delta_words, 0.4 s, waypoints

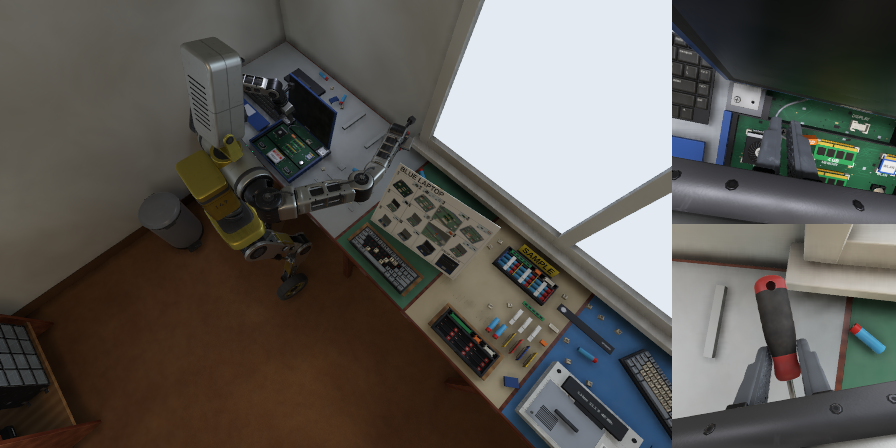R 251 1122 879, 22 88 42, 88 0 -47, 28. L -250 1180 1097, 16 98 13, 67 0 -75, 8. Base. Camera 1268, -2 91 41, 100 2 0

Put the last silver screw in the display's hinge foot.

R right 0 tipaway 0 close 28 L left 20 down 30 away 40 tipaway 0 close 1 B500500500
